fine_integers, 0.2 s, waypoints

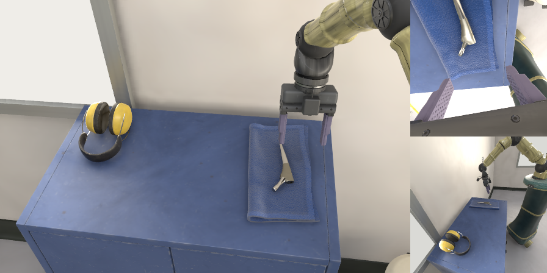R 549 -166 159, -17 20 -96, -63 -78 -5, 80. Camera 110 374 811, 61 -39 -69, -58 -81 -5
54948,-16649,15878,-28211,9848,3475,8017

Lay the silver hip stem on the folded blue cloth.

54146,-16326,17242,-28204,9856,3617,8017
